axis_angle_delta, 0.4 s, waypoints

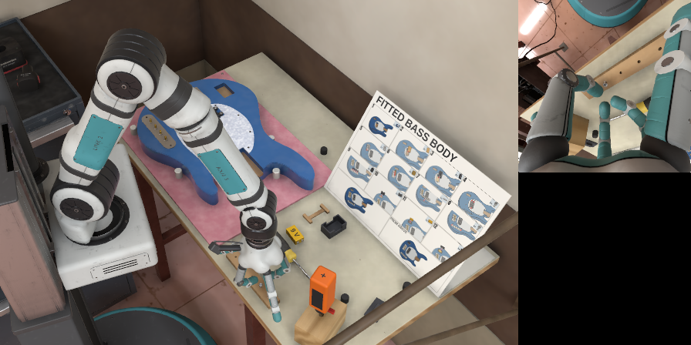R 380 -154 44, 0 0 -100, 96 28 0, 18, tips 0 -17 133, 112 -36 130, 10 14 133, -10 14 133, -111 -36 131. Base. Camera 119 -972 1354, 21 64 -74, 94 -33 -2

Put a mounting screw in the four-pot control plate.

position: 0.0 0.0 -3.4; rotation: -0.04 0.09 -0.99 0.5; gripper: 1.8; thumb: 0.0 0.0 0.0; index: 0.1 -0.1 -0.1; middle: 0.0 0.0 0.0; ring: 0.0 0.0 0.0; little: -0.2 -0.1 -0.3
